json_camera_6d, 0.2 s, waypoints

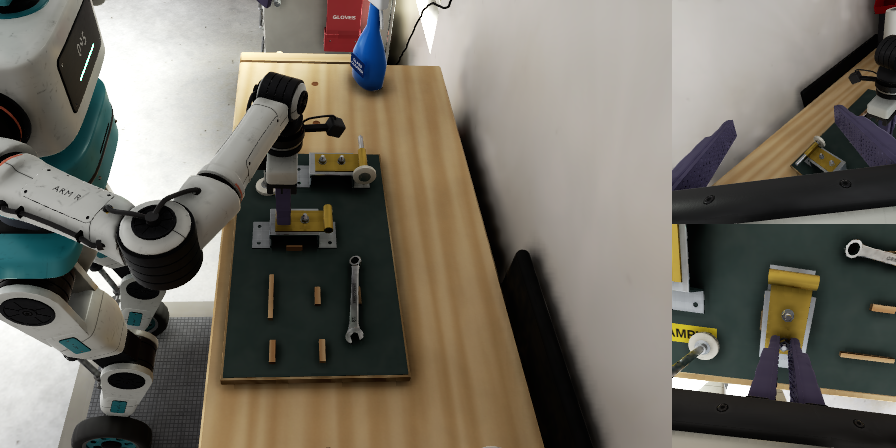R -94 -18 1050, -6 65 76, 3 76 -65, 12. L -80 -427 1010, 78 63 -4, -58 69 -44, 128. Base. Camera 1747, 5 -65 -76
{"right": {"position": [-0.094, -0.018, 1.050], "rotation": [0.998, 0.012, 0.063, 0.032, 0.758, -0.651], "gripper": 0.012}, "left": {"position": [-0.080, -0.427, 1.010], "rotation": [0.248, -0.362, -0.898, -0.577, 0.690, -0.437], "gripper": 0.128}, "base": [0.000, 0.000, 0.000]}

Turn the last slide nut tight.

{"right": {"position": [-0.094, -0.018, 1.050], "rotation": [0.615, 0.620, -0.487, -0.786, 0.439, -0.435], "gripper": 0.009}, "left": {"position": [-0.080, -0.427, 1.012], "rotation": [0.248, -0.362, -0.898, -0.577, 0.690, -0.437], "gripper": 0.128}, "base": [0.000, 0.000, 0.000]}
